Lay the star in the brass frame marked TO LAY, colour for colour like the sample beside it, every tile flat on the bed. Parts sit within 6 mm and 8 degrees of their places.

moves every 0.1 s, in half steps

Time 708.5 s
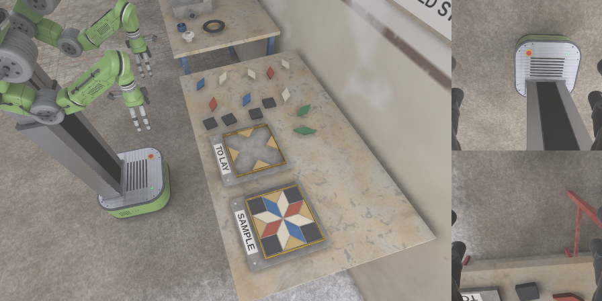C556 R408683417500600500479500598126t518426647i518574647m482574647r482426647e339647398 L395683499500600500521500402126t518574647i518426647m482426647r482574647e324648497

R498500500 L498500500
R498494500 L498494500
R498480500e500480500 L498480500e500480500
R498462500e500464500 L498462500e500464500
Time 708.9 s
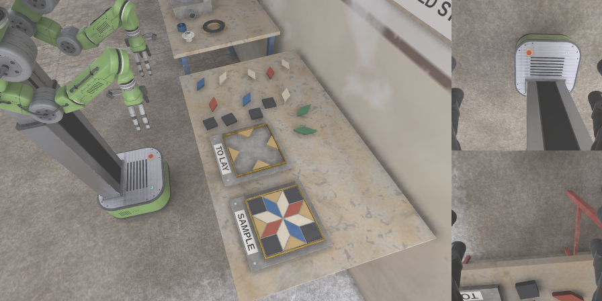C556 R408680417500600500479500598126t518426647i518574647m482574647r482426647e339645398 L395680499500600500521500402126t518574647i518426647m482426647r482574647e324646497

R500452500e502456500 L500452500e502458500
R498450500e502458500 L498450500e500458500
R498456500e500456500 L498456500e500456500
R500468500e498464500 L498468498e498464500
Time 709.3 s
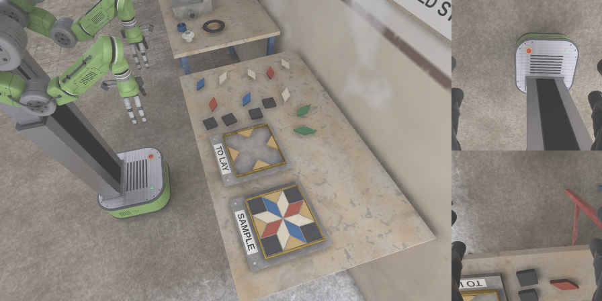C556 R408670417500600500479500598126t518426647i518574647m482574647r482426647e339636398 L395670499500600500521500402126t518574647i518426647m482426647r482574647e324636497

L500484500
R498496500 L500496500
hold
hold
hold
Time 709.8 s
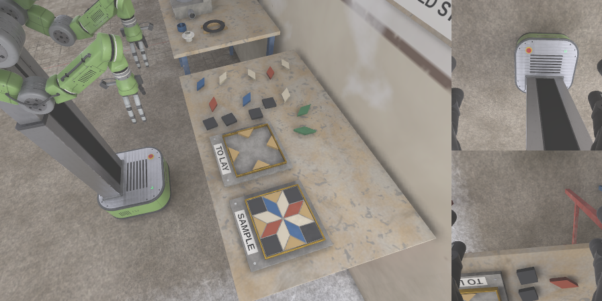C556 R408669417500600500479500598126t518426647i518574647m482574647r482426647e339633398 L396669499500600500521500402126t518574647i518426647m482426647r482574647e324634497

hold
B503496501
B507488502
B512478503
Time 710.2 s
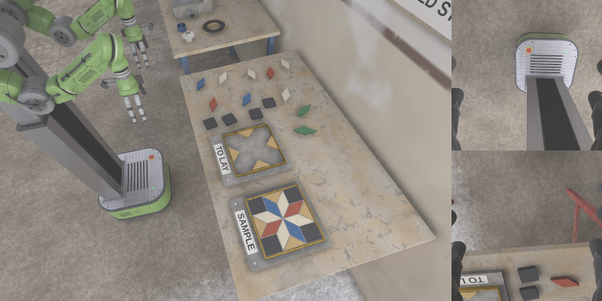C556 R410668416500600499479501598126t518426647i518574647m482574647r482426647e341633397 L397669497500600499521499402126t518574647i518426647m482426647r482574647e325634495

B517470504
R508504488 B522462505
B526456506
B529450507
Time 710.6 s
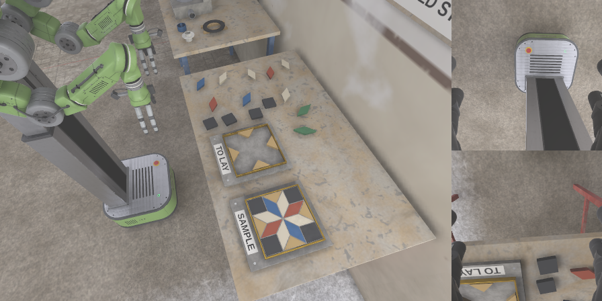C556 R424669401500600500477500597126t518426647i518574647m482574647r482426647e353634384 L410669483500600500523500403126t518574647i518426647m482426647r482574647e337634482

B532446508
B534443509
B535442509
B535441509
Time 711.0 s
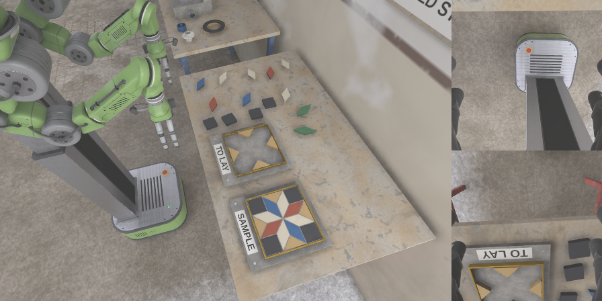C556 R445669384500600500475500597126t518426647i518574647m482574647r482426647e374634364 L428669465500600500525500403126t518574647i518426647m482426647r482574647e355634462

B534441508
B533443508
B531447508
B529452507
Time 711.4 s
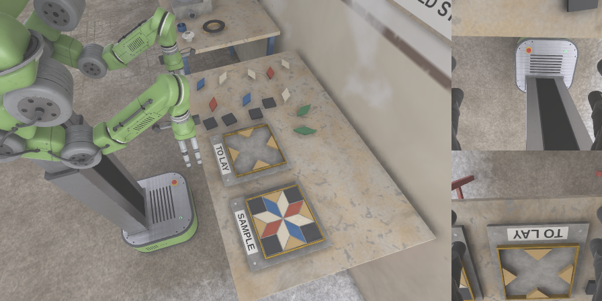C556 R466669366500600500473500596126t518426647i518574647m482574647r482426647e395633345 L447669446500600500527500404126t518574647i518426647m482426647r482574647e373634442

B525458506
B521464505
B516472504
B511480503
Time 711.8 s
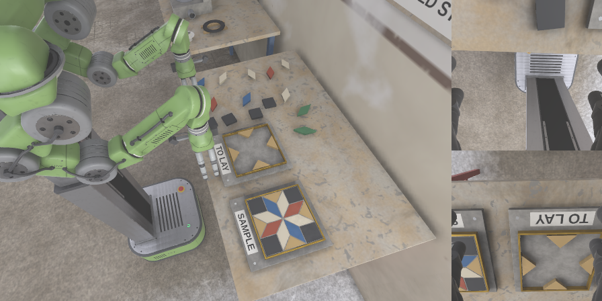C556 R478669356500600500471500596126t518426647i518574647m482574647r482426647e409633333 L458669436500600500529500404126t518574647i518426647m482426647r482574647e386634429

B506489502
hold
hold
hold
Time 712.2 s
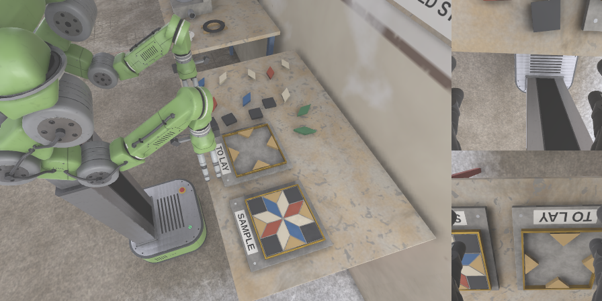C556 R479669355500600500471500596126t518426647i518574647m482574647r482426647e411633330 L459669435500600500529500404126t518574647i518426647m482426647r482574647e388634427

hold
hold
hold
hold
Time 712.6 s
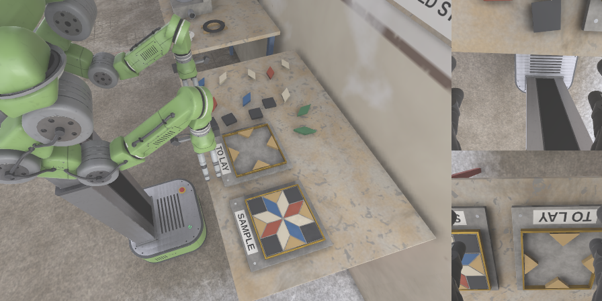C556 R479669355500600500471500596126t518426647i518574647m482574647r482426647e411634331 L459669435500600500529500404126t518574647i518426647m482426647r482574647e388634427

hold
hold
hold
L504506514500494500500t500495500i500505500m500505500r500495500
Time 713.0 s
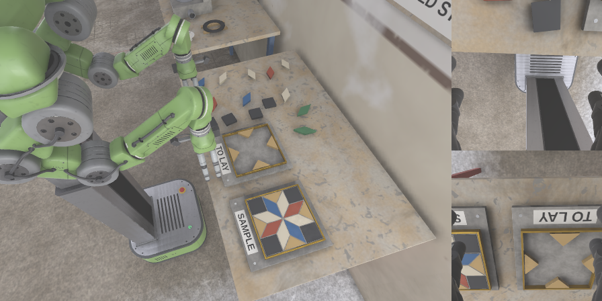C556 R479669355500600500471500596126t518426647i518574647m482574647r482426647e411634331 L459669436500600500529500404126t518574647i518426647m482426647r482574647e388634427

L514514530500488500500t500489500i500511500m500511500r500489500
L523522550500480500500t500488500i500512500m500512500r500488500
L527530568500474500500t500490500i500511500m500511500r500489500
L527536582500470500500t500493500i500511500m500511500r500489500e536522514
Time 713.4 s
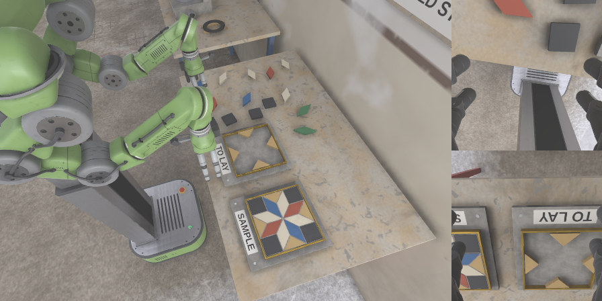C556 R479669355500600500471500596126t518426647i518574647m482574647r482426647e411634330 L464675448499600499544500410104t518560647i518440647m482440647r482560647e394638428

L521540588502468498500t500495500i500511500m500511500r500489500e532516518
L513540590502466498500t500495500i500511500m500511500r500489500e526514520
L507540592502466498500t500494500i500504500m500504500r500496500e526512522
L501542590502466498500t500493500i500504500m500504500r500496500
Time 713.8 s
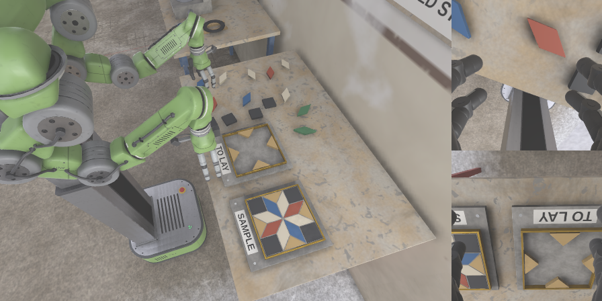C556 R479669355500600500471500596126t518426647i518574647m482574647r482426647e411634331 L467684467499600499565500424087t518553647i518451647m482451647r482549647e400640433

L495544586502466498500t500499500i500501500m500501500r500499500
L489544582502464498500t500494500i500517499m500517499r500483499
L483544578502464500500t500501500i500502500m500502500r500498500
L479546572502466500500t500497500i500503500m500503500r500497500
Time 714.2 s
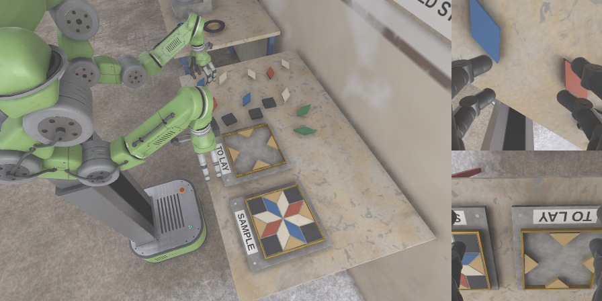C556 R479669355500600500471500596126t518426647i518574647m482574647r482426647e411634331 L464693485500600499583500444075t518549647i518459647m482459647r482541647e404645439

L475546566502466500500t500498500i500493500m500493500r500507500
L471546558502466498500
L471544546502470498500
L478538530502478500500
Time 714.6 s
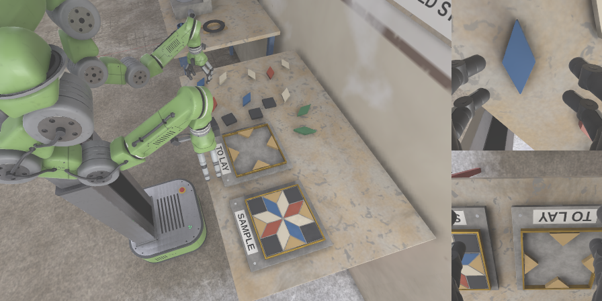C556 R479669355500600500471500596126t518426647i518574647m482574647r482426647e411634331 L459704496500600499593499464078t518547647i518453647m482453647r482547647e404650443

L486528518502486500500
L492514508
hold
hold
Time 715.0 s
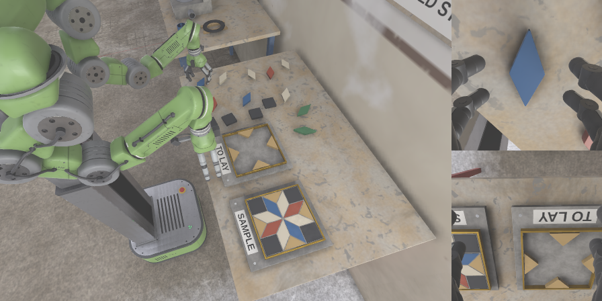C556 R479669355500600500471500596126t518426647i518574647m482574647r482426647e411634331 L458706498500600499595500468078t518547647i518453647m482453647r482547647e404651443

Lt500498500i500502500m500502500r500498500
Lt500495500i500508500m500508500r500492500
Lt500498500i500502500m500502500r500498500
Lt500494500i500509500m500509500r500491500
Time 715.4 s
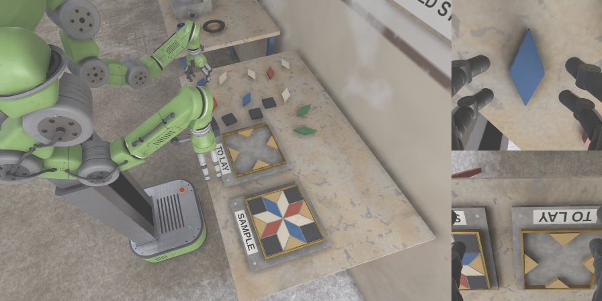C556 R479669355500600500471500596126t518426647i518574647m482574647r482426647e411634331 L458706498500600500595500468070t518544647i518458647m482458647r482543647e404651443

Lt500501500i500497500m500497500r500503500
Li500497500r500503500
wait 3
L498498498
L496498498
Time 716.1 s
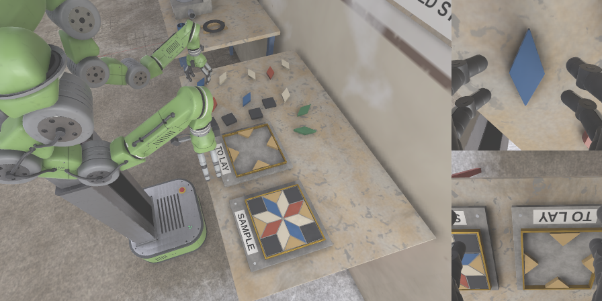C556 R479669355500600500471500596126t518426647i518574647m482574647r482426647e411634331 L458706498500600500595500468073t518544647i518455647m482455647r482545647e404651443

hold
L498498498
hold
hold
L500508498500502500500t500495500i500506500m500506500r500494500
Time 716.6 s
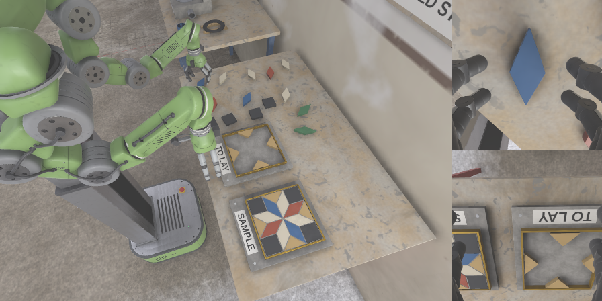C556 R479669355500600500471500596126t518426647i518574647m482574647r482426647e411634331 L458706498500600500595500468073t518544647i518455647m482455647r482545647e404651443

L500518496502504500500t500489500i500511500m500511500r500489500
L498520496t500489500i500512500m500512500r500488500
L498514498t500488500i500512500m500512500r500488500
L498506498500500500500t500488500i500512500m500512500r500488500
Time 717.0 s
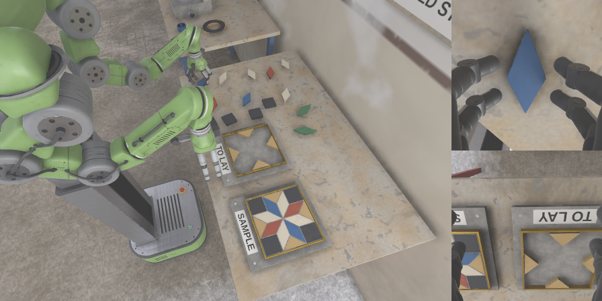C556 R479669355500600500471500596126t518426647i518574647m482574647r482426647e411634331 L458710497500600500594500466046t518531647i518469647m482468647r482532647e404652442

Lt500497499i500503499m500503499r500497499
Lt500494498i500509498m500509498r500491498
Lt500495500i500504500m500504500r500496500
Lt500489501i500509501m500509501r500491501
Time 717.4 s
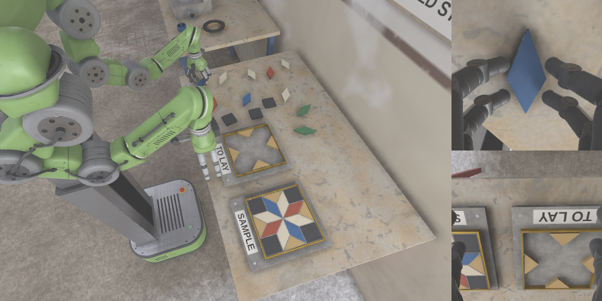C556 R479669355500600500471500596126t518426647i518574647m482574647r482426647e411634331 L458710497500600500594500466031t518523646i518476646m482476646r482524646e404652442

Lt500490501i500510501m500510501r500490501
Lt500492500i500511500m500511500r500489500
Lt500497500i500506500m500506500r500494500
Lt500501500i500506500m500506500r500494500
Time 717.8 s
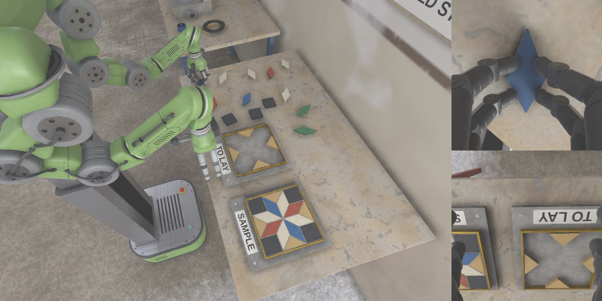C556 R479669355500600500471500596126t518426647i518574647m482574647r482426647e411634331 L458710497500600500594500466015t518515647i518484648m482484648r482516648e404652442

Lt500497499i500505498m500505498r500494498
Lt500493497i500510495m500510495r500489495
Lt500491496i500512494m500512494r500487494
Lt500493497i500512495m500512495
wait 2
L500484496
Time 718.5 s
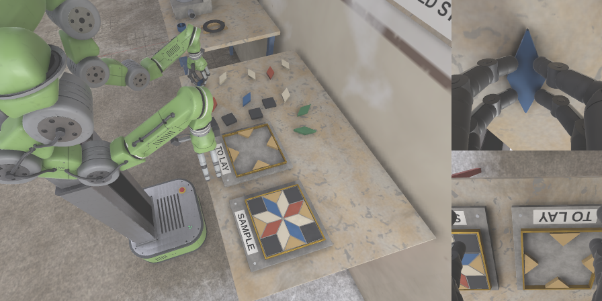C556 R479669355500600500471500596126t518426647i518574647m482574647r482426647e411634331 L458710497500600500594500466013t519513646i518484647m482483647r482516647e404652442

L504468490500498500500
L514450474500492500500
L525444452500486500500
L537456430500480500500
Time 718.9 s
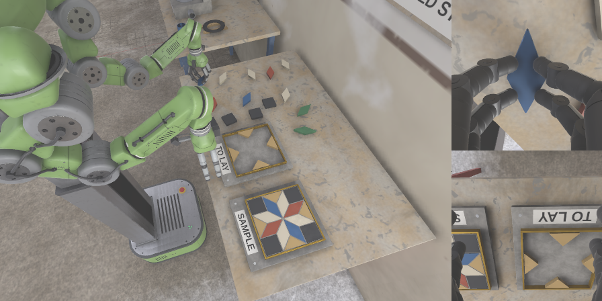C556 R479669355500600500471500596126t518426647i518574647m482574647r482426647e411634331 L461701492500600500596500472013t519513646i518484647m482483647r482516647e404650441

L545474413500474500500
L549488405498472500500
L551496405498472500500
L551498405498472500500
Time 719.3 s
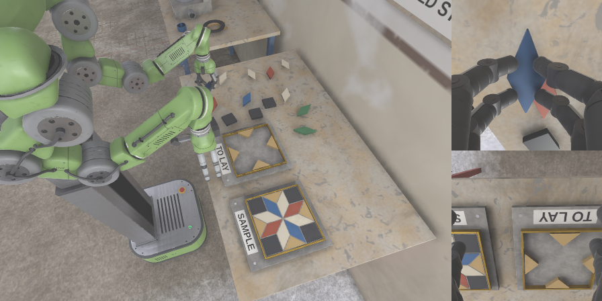C556 R479669355500600500471500596126t518426647i518574647m482574647r482426647e411634331 L471698473499600501600501491013t519513646i518484647m482483647r482516647e405651436

L551498405498470498500
L551498405500470498500
L549498403498472500500
L549498405498472500500
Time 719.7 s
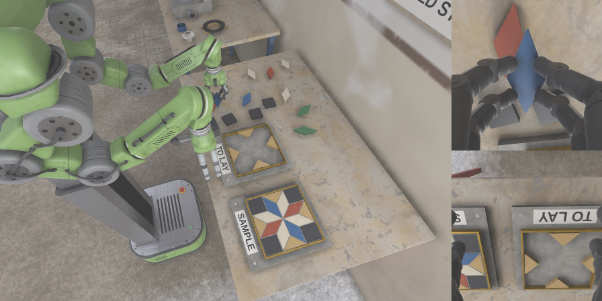C556 R479669355500600500471500596126t518426647i518574647m482574647r482426647e411634331 L483698453499600501599501513013t519513646i518484647m482483647r482516647e411652433

L551498405498472498500
L551498405498472498500
L549498405498472498500
L549498405500472498500
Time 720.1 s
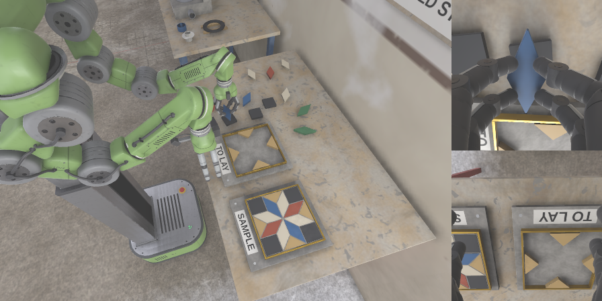C556 R479669355500600500471500596126t518426647i518574647m482574647r482426647e411634331 L494698432499600500594500533013t519513646i518484647m482483647r482516647e419652429

L551498405500472498500
L551498407498470500500
L549498409498472500500
L545502415498474498500
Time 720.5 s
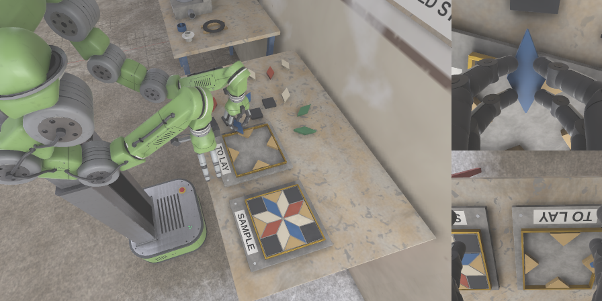C556 R479669355500600500471500596126t518426647i518574647m482574647r482426647e411634330 L506698412499600500585501552013t519513646i518484647m482483647r482516647e431649422

L539506426498478498500
L527512448498484498500
L516514470500490498500
L506508490
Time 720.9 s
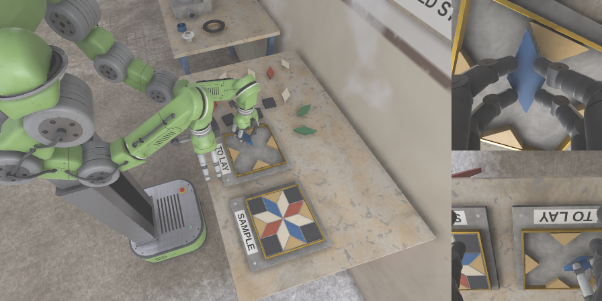C556 R479669355500600500471500596126t518426647i518574647m482574647r482426647e411634330 L512701400499600500578501563013t519513646i518484647m482483647r482516647e438647416

L502500500498498498500
hold
hold
hold
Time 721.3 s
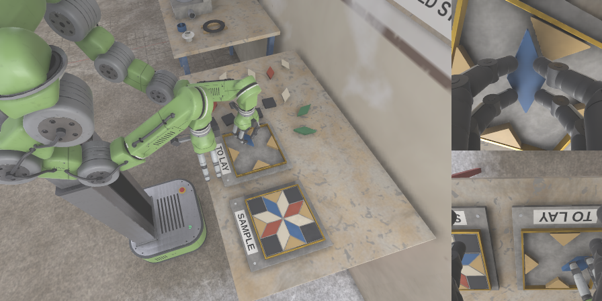C556 R479669355500600500471500596126t518426647i518574647m482574647r482426647e411634330 L513701400500600500577500563013t519513646i518484647m482483647r482516647e438647416

hold
hold
L496498504
hold
L498498502
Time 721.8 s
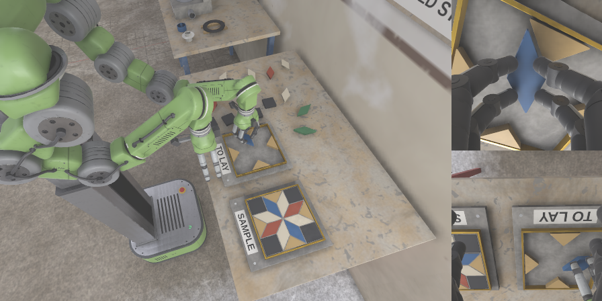C556 R479669355500600500471500596126t518426647i518574647m482574647r482426647e411634330 L513701400500600500577500563013t519513646i518484647m482483647r482516647e438647417

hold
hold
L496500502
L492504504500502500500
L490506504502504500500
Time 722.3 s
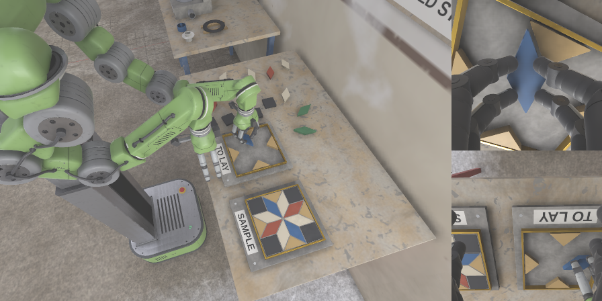C556 R479669355500600500471500596126t518426647i518574647m482574647r482426647e411634330 L512702401500600500578500563013t519513646i518484647m482483647r482516647e437647417

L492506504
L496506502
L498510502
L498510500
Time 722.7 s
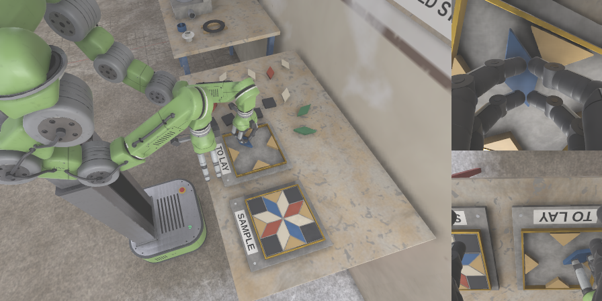C556 R479669355500600500471500596126t518426647i518574647m482574647r482426647e411634330 L512704401500600500579500562000t519508644i518493643m482493643r482507643e437648417

L498510500500496498500t500497499
L498508500500492498500t500498500r500497500
Lt500502501i500498501m500498501r500502501
Lt500509502i500491503m500492503r500509503
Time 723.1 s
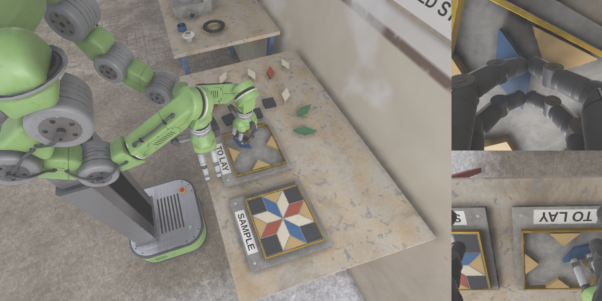C556 R479669355500600500471500596126t518426647i518574647m482574647r482426647e411634330 L512706401500600501576499565000t519508645i518493644m482492644r482507644e436649417

Lt500512502i500487503m500488503r500513503
hold
hold
hold
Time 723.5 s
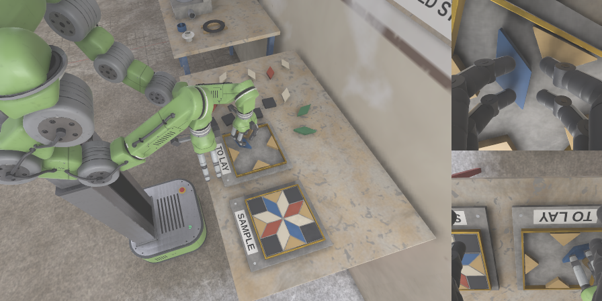C556 R479669355500600500471500596126t518426647i518574647m482574647r482426647e411634330 L512706401500600500576499565023t519519647i518481647m482481647r482519647e436649417

hold
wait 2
L496496500500496500500t500502500i500497500m500497500r500503500
L494490498500490500500t500503500
L490488496498482500500t500504500i500496500m500496500r500504500
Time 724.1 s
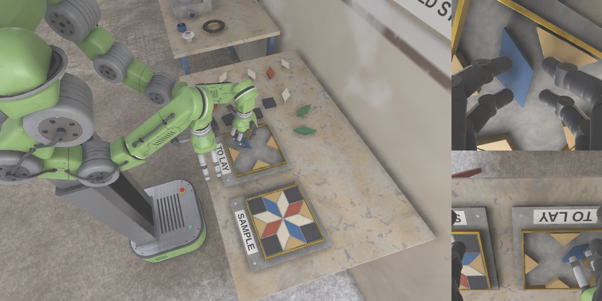C556 R479669355500600500471500596126t518426647i518574647m482574647r482426647e411634330 L511705400500600500573500568027t519522647i518478647m482479647r482521647e436649417

L488492492498474500500m500497500r500503500
L486496492500472500500
L486498492500476502500
L492498494500486502500
